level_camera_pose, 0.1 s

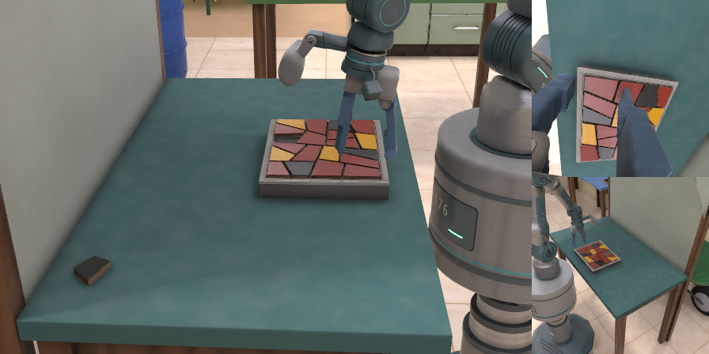R 124 512 1130, -17 98 3, -97 -17 18, 67. Base. Camera 604, -1 45 89, 100 2 0
R531628533483598503403483518067 B500500500

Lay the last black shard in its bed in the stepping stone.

B511522500
